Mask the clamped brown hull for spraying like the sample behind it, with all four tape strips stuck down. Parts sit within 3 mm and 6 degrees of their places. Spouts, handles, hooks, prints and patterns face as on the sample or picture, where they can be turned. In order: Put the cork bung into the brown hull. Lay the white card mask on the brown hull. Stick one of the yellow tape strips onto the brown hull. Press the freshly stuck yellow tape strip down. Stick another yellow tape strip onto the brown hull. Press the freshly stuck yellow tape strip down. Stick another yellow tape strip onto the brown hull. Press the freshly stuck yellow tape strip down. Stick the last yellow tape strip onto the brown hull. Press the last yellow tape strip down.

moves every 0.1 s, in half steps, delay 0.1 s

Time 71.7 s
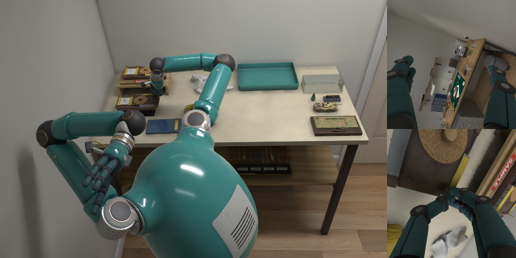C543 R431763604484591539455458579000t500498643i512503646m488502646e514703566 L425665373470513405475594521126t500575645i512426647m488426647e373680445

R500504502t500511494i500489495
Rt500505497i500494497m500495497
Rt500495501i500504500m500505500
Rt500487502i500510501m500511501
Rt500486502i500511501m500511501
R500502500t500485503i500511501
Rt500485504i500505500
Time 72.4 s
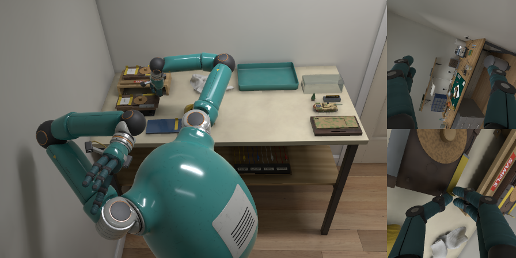C543 R431763604484591539455458579007t500489643i512513647m488513646e514703566 L425665373470513405475594521126t500575645i512426647m488426647e373680445

R502502500t500486503i500506500m500506500
R502494500t500487501i500510500m500511500
R498488498498498490500t500487500i500509500
R489480496492492465500t500494500
R482478493483484438500t500500499
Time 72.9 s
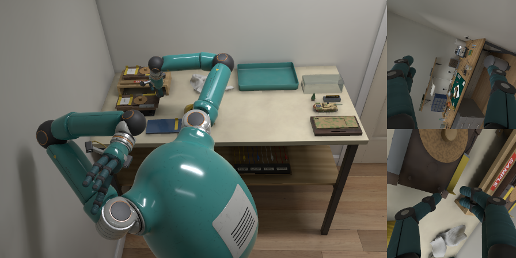C543 R431761604493593536449466579036t500471646i512524647m488524647e508702568 L425665373470513405475594521126t500575645i512426647m488426647e373680445

R475486488475478417500
R469494487474480423500t500502500e338488514
R462504491484488456500e384494501
R465510498e439504499
R480518502500500498500
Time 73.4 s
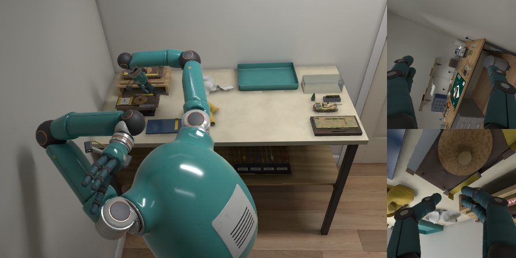C543 R423760601536591522432509573034t500473646i512525647m488525647e476701572 L424665373470513405475594521126t500575645i512426647m488426647e373680445

R490518502
hold
R500506498
R506498499500498498500i500503502
R514492499i500504502
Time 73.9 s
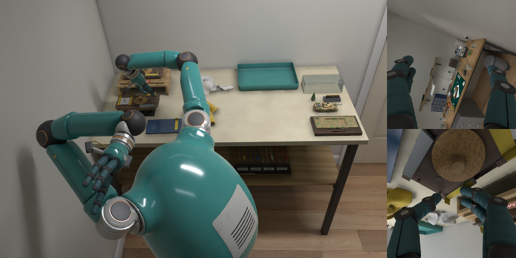C543 R423760602536590523432509572034t500473646i512525647m488525647e475701572 L425665373470513405475594521126t500575645i512426647m488426647e373680445

R524494500499496496500
R524500500497496496500i500501500
R514510499i500499500
R504514501
R500512500i500499500
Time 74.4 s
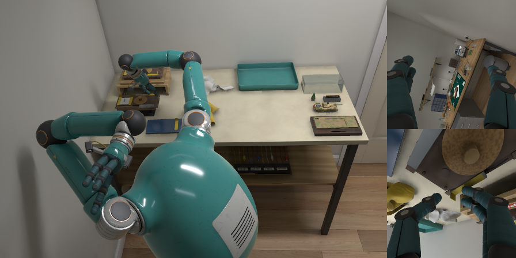C543 R427760602537590523431510571034t500473646i512525646m488525647e478701572 L425665373470513405475594521126t500575645i512426647m488426647e373679445

R504508499498498498500
R508500501495492497500
R515494503493484493500
R522494508490478492500
R522500508491476494500
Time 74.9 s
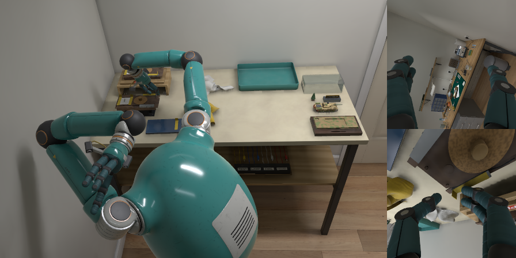C543 R430760602537590522424516563034t500473646i512525647m488525647e481701572 L425665373470513405475594521126t500575645i512426647m488426647e373680445

R513510504
R504512499
R502512500
R502506500
R502498498i500501501
R502486498
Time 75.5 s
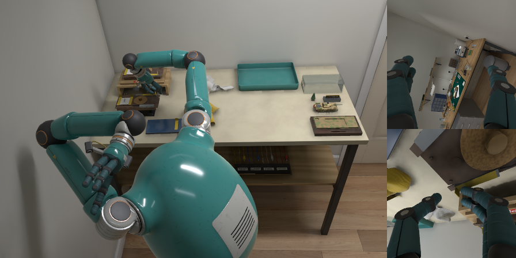C543 R431760603537590523421518558034t500473646i512525646m488525647e482701572 L425665373470513405475594521126t500575645i512426647m488426647e373680445

R500470500
R500462500
R500464500
R500472500
hold
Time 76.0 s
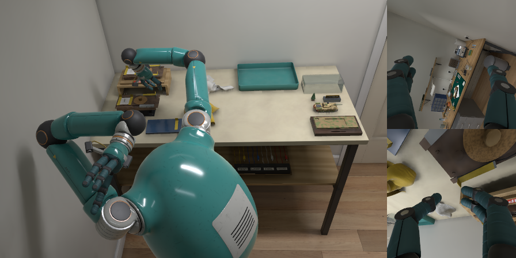C543 R431752603537590522421518558034t500473646i512525647m488525647e482699572 L425665373470513405475594521126t500575645i512426647m488426647e373679445

hold
R500500500
hold
R502502498503504504500t500501500i500499500m500499500
R506504491509520515500t500506498i500495499m500496499
R514506485517536527500t500501500i500499500m500499500
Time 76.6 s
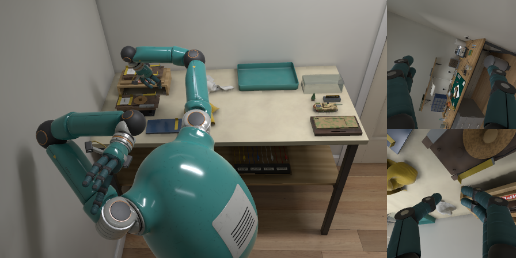C543 R432751602535591523424513564032t500475645i512524647m488524646e485699572 L425665373470513405475594521126t500575645i512426647m488426647e373679445

R517506481521550535500t500507498i500495499m500495499
R516506479521560537500t500500501i500499500m500499500
R514504479519566537500t500506499i500495499m500495499
R515502481517568536500t500498501i500501501m500501501
R515500483512570534500
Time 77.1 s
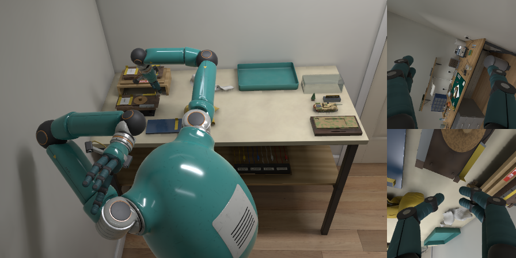C543 R435753597519594528464481591023t500480645i512520646m488520646e500700570 L425665373470513405475594521126t500575645i512426647m488426647e373680445

R515500483510570533500
R513500483508570531500i500501500m500501500
R511500484505570530500
R512500486503572528500
R512500486501572528500
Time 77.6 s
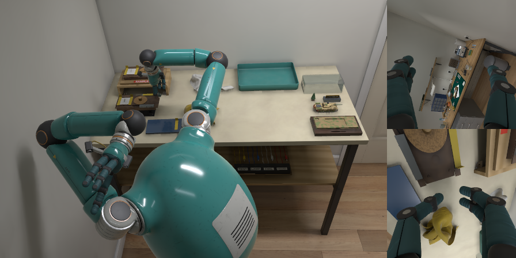C543 R439753593509596528533471590028t500477645i512522647m488522647e508701568 L425665373470513405475594521126t500575645i512426647m488426647e373680445

R511500484501572526500
R513500483500572524500
R512500486498572525500
R512500488498572525500
R510500486498572523500
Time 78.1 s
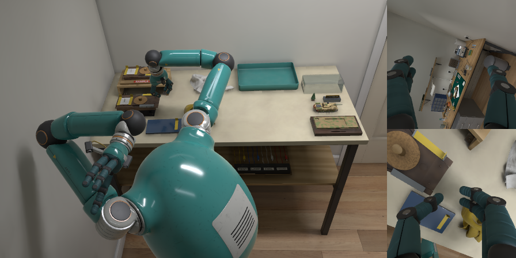C543 R442753589503597525587485546028t500477645i512522647m488522647e515702565 L425665373470513405475594521126t500575645i512426647m488426647e373680445

R510500486496572521500e515506495
R510500486496574521500e515510495
R512500486496574521500e517506493
R512502486493572520500e517504493
R512502486493572520500e515506493
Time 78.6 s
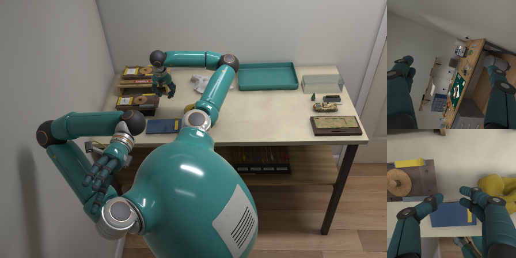C543 R444753585500598522598505480028t500477645i512522647m488522647e519703563 L425665373470513405475594521126t500575645i512426647m488426647e373679445

R512502486493574518500
R512502486493574518500
R512504486493574518500
R510506486491574518500
R510506486491574516500
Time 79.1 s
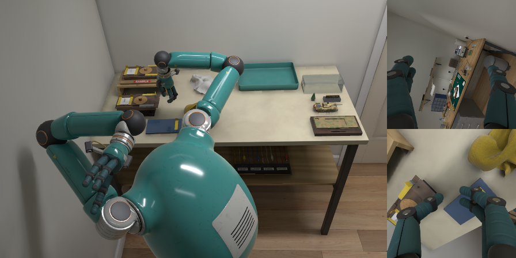C543 R448754580496598517555516418028t500477645i512522647m488522647e524704561 L425665373470513405475594521126t500575645i512426647m488426647e373680445

R512508486491574516500e519508490
R514510485489574516500e519514490
R513510483489574516500
R513514483489574516500
R513516483486572515500
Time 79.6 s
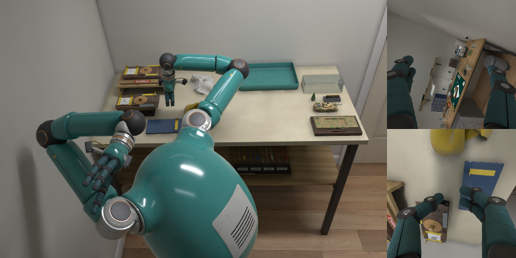C543 R451756576492599513494513401028t500477645i512522647m488522647e530707558 L425665373470513405475594521126t500575645i512426647m488426647e373680445

R513520483486572515500
R515524481487574517500e531514478
R516530479485572519500e536518473
R515530481485566519500e535516471
R513530483486554515500
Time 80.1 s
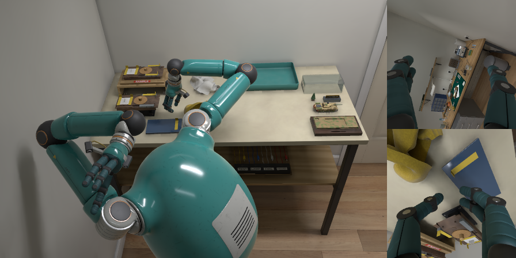C543 R454762571484598509432496427028t500477645i512522647m488522647e538710551 L425665373470513405475594521126t500575645i512426647m488426647e373679445

R510524488490538510500
R505512495495518505500
R502504498498504502500
hold
hold
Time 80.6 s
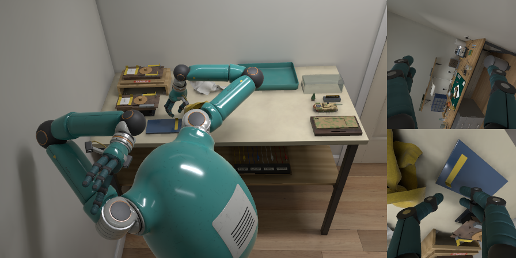C543 R456767569480598508418487445028t500477645i512522647m488522647e541710548 L425665373470513405475594521126t500575645i512426647m488426647e373680445

R501508504t500505500i500495500m500495500
R499518506500498500500
R499524506500496500500i500495500m500495500
R499528504500496500500t500505500i500495500m500495500
R500528502t500505500i500495500m500495500
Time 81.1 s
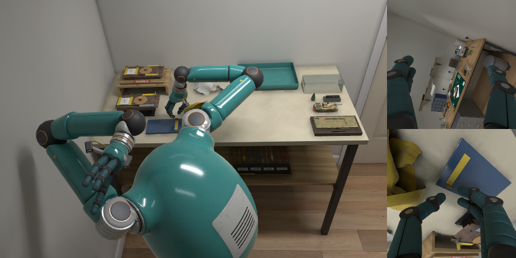C543 R456771570479598507419487443018t500482645i512517647m488517647e541710548 L425665373470513405475594521126t500575645i512426647m488426647e373680445

R500526502i500495500m500495500
R500520500t500505500i500495500m500495500e498506502
R500514500t500505500i500495500m500495500
Ri500495500m500495500
R500502500t500505500i500495500m500495500
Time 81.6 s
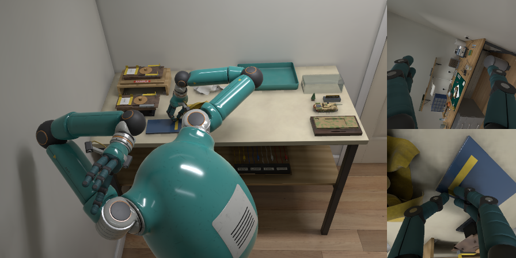C543 R456776570479598507419487443004t500489645i512510647m488510647e541710549 L425665373470513405475594521126t500575645i512426647m488426647e373680445

Rt500504500i500495500m500495500
R500502500t500501500i500499500m500499500
Rt500504498i500495498m500496498
Rt500510495i500490496m500492496
Rt500515492i500486494m500488494
R500498500
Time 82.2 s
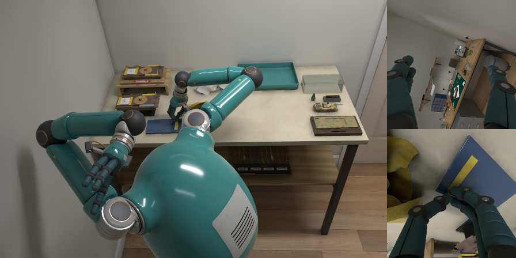C543 R456776570479598507419487443000t500495644i512505646m488503645e541710549 L425665373470513405475594521126t500575645i512426647m488426647e373680445

R500494500t500510495i500491496m500492497
R500488498t500504498i500495498m500496499
R501480494t500503499i500496498m500498499
R500474490
R501466484t500504498i500495498m500496498
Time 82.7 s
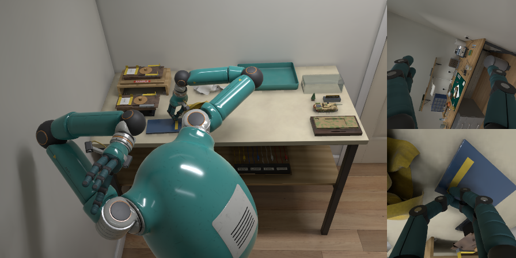C543 R456773569479598507419487443000t500496644i512504646m488503645e541710548 L425665373470513405475594521126t500575645i512426647m488426647e373680445

R500464476i500496499m500497499
R500468476
R500476480i500496498
R500486490
hold
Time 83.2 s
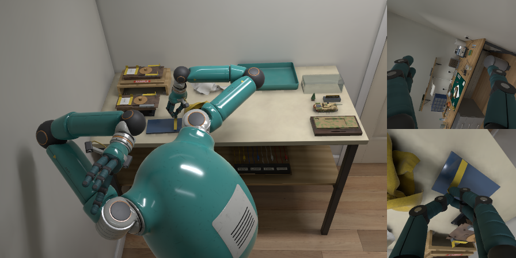C543 R456765563479598507419487443000t500496644i512504646m488503646e542710547 L425665373470513405475594521126t500575645i512426647m488426647e373680445

hold
R498502500500498500500
Re500506502
R500500500
hold
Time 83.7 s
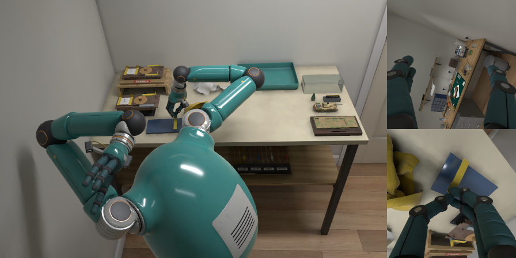C543 R456765563479598507420487442000t500496644i512504646m488503646e542711547 L425665373470513405475594521126t500575645i512426647m488426647e373680445

R500496502500498500500
R495482505506482497500
R487464508511460494500
R484454511515442491500e476496525
R482454511517432491500e476496525
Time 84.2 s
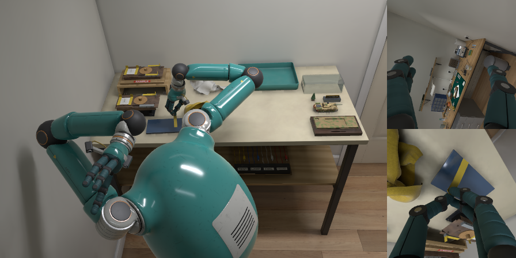C543 R454760565481598508433493426000t500496644i512504646m488503646e539710551 L425665373470513405475594521126t500575645i512426647m488426647e373680445

R482460511517426491500e474494523
R484466511517426491500e475494521
R484472511517426491500t500505498i500495498m500496498e477494518
R486476511517426491500t500504498i500496498e479494516
R486482511517424491500t500505498i500495498
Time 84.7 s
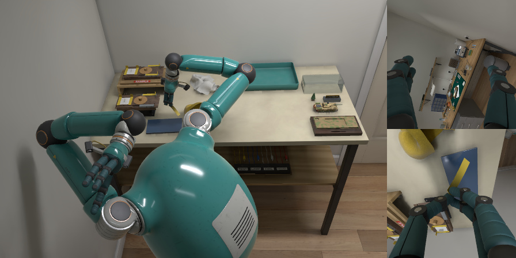C543 R450750568483598509495509400000t500496644i512504646m488503646e532708556 L425665373470513405475594521126t500575645i512426647m488426647e373680445

R486484511517424491500t500504499i500496499
R488488510517426491500t500505498i500495498
R488490510517426491500t500506497i500494497m500495498
R488492510517426491500t500505498i500495498m500496499
R487492508517426491500e486500511
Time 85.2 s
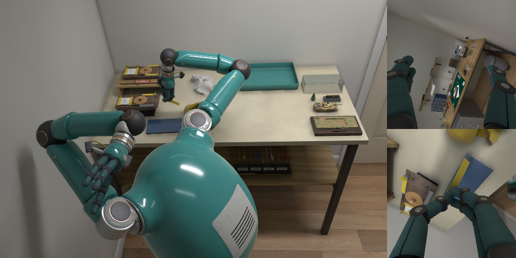C543 R446746571484598511562519424000t500496644i512504646m488503645e528706559 L425665373470513405475594521126t500575645i512426647m488426647e373680445

R487494508517424491500t500504498i500496498
R485496509517424491500i500495498
R487500508516426489500t500506498m500495498
R487500508516426489500t500507497i500493497m500494497
R488502510516426489500t500506498i500495498m500495498
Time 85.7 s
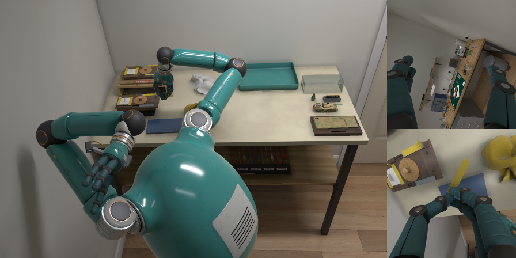C543 R442745573484598514597518485000t500496644i512504646m488503646e524705561 L425665373470513405475594521126t500575645i512426647m488426647e373680445

R488502510516426489500t500505497
R487504508516424489500
R487504508516424489500t500506497i500494497
R488504510516426489500e489502506
R488506510516426487500t500505498i500495498m500496498e487504508
